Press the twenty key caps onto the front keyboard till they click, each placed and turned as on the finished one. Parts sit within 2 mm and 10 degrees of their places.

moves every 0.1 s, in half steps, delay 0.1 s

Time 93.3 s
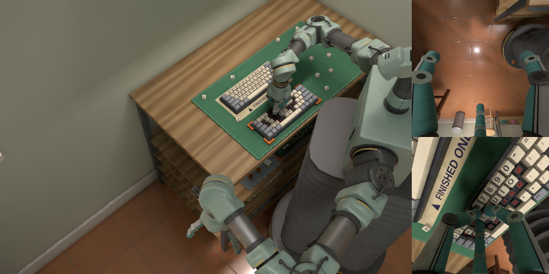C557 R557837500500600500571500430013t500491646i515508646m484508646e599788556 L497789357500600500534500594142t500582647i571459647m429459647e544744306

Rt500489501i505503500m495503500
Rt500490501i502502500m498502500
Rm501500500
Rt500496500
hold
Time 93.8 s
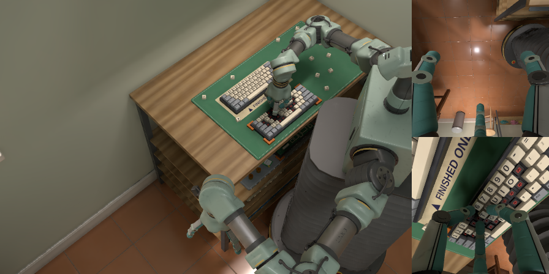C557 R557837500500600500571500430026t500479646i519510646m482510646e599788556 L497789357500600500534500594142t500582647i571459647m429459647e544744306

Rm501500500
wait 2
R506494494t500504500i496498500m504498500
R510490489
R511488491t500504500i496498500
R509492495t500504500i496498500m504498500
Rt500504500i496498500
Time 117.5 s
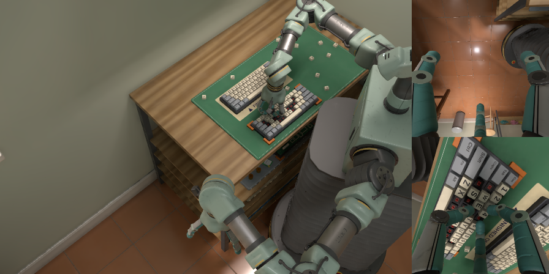C557 R552837496500600500431500572025t500480646i518511646m482510646e586759554 L497789357500600500534500594142t500582647i571459647m429459647e544744306

R492488509t500504500i496498500m504498500
Rt500506500i495497500m505497500
Ri495497500m505497500
Rt500505500i495497500m505497500
R503500501t500505500i495497500m505497500
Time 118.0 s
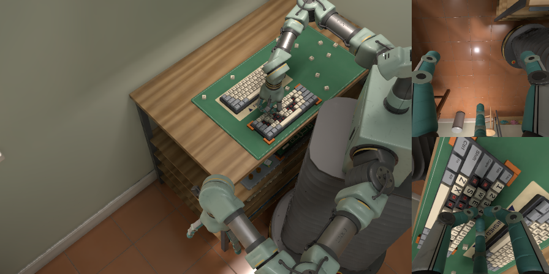C557 R550836497500600500431500572010t500488647i512507647m488507647e586758554 L497789357500600500534500594142t500582647i571459647m429459647e544744306

R503504501t500505500i495497500m505497500
R503512501t500505500i495497500m505497500
R503518501t500505500i495497500m505497500
R503524501t500505498i494497497m506497497
R504532502499500498500t500506497i494497497m507497497
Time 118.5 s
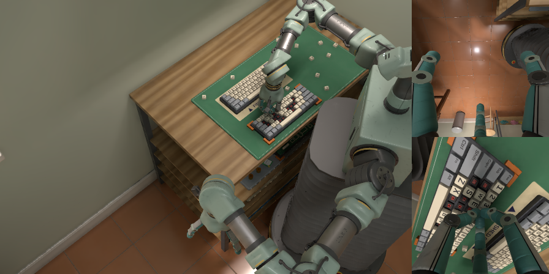C557 R550837497499600501431499572000t500492648i507503647m493503647e586759554 L497789357500600500534500594142t500582647i571459647m429459647e544744306

R505534501i494497497
Rt500511495i488494494m513494494
Rt500522487i475486482m526487482
Rt500531477i466481467m536481467
Rt500531477i466480467m535480467
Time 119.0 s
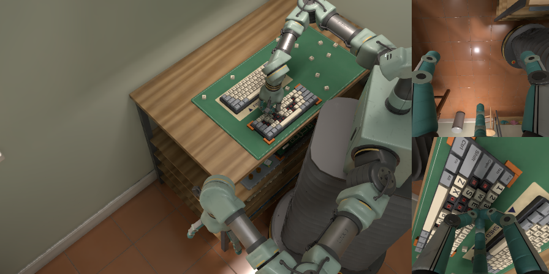C557 R550838497499600500431499572000t500494647i505503645m495503645e586759554 L497789357500600500534500594142t500582647i571459647m429459647e544744307

R505528504t500530478i467481468m534481468
R505512504t500519486i477487480m524487480
R504494507499502498500t500497496i499499495m501500495
R509476516500504500500t500481500i516509501m484510501
R515458530500510500500t500481501i518511502m482511502
R531460561501518502500
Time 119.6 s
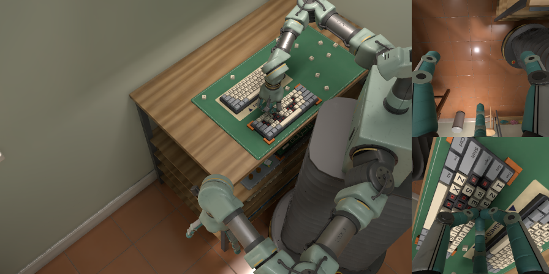C557 R551835500500600500433500574021t500479646i515508645m485509645e589757556 L497789357500600500534500594142t500582647i571459647m429459647e544744306

R546476591500528500500
R557492622500536500500t500498500
R564498641500542500500m499501500
R564498650500544500500
R567498651500544500500
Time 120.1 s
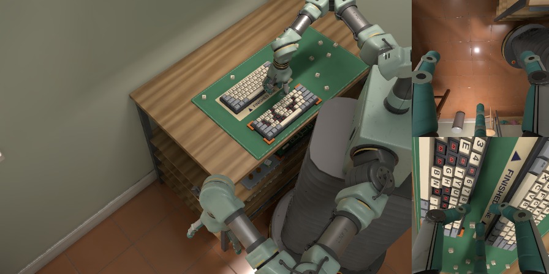C557 R562832525500600500454500589037t500473647i523513647m477513647e615756567 L497789357500600500534500594142t500582647i571459647m429459647e544744306

R567498651500544500500
R569498650502544499500
R569498650502544499500
R568498648502544499500
R566500649500544500500
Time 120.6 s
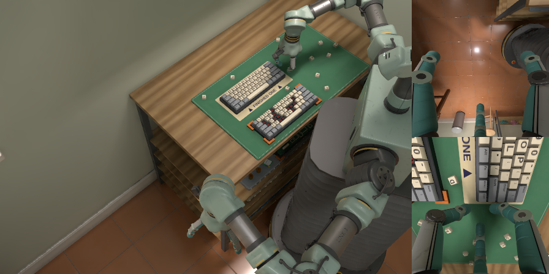C557 R576832558500600499486501599037t500473647i523513647m477513647e644758570 L497789357500600500534500594142t500582647i571459647m429459647e544744306

R565502647500544500500
R563518639502542499500
R557534626502538499500
R543542598503530501500
R531542565503520501500
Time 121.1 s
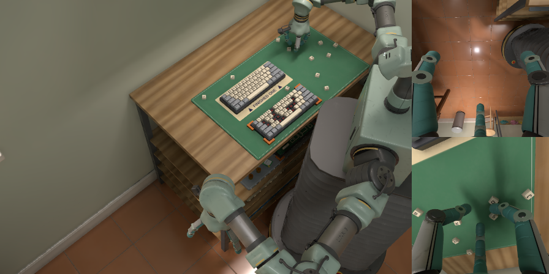C557 R589837587500600499516501599037t500473647i523513647m477513647e654760569 L497789357500600500534500594142t500582647i571459647m429459647e544744306

R517526534503510501500
R508512514
hold
hold
hold
hold
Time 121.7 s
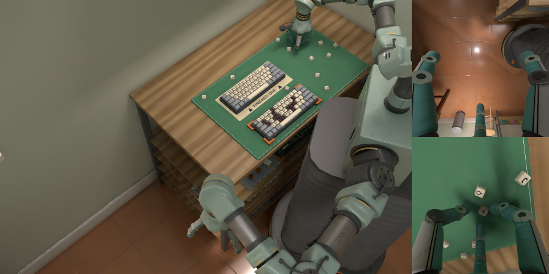C557 R591841592500600500521500598037t500473647i523513647m477513647e654760569 L497789357500600500534500594142t500582647i571459647m429459647e544744306

hold
R500496496
R499496494
hold
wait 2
R502512499500502500500t500504500i496498500m504498500
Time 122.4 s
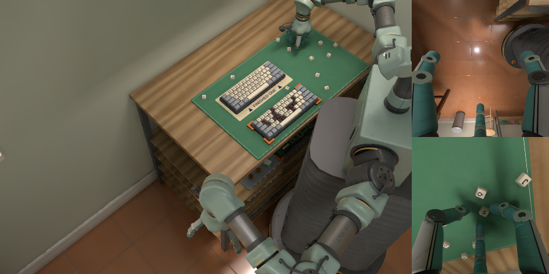C557 R590841591500600500521500598037t500473647i523513647m477513647e654760569 L497789357500600500534500594142t500582647i571459647m429459647e544744306

R502524499t500505500
R502524499t500505500i496498500m504498500
Rt500505500i496497500m504497500
Rt500505500i496497500m504497500
Rt500505500i496497500m504497500
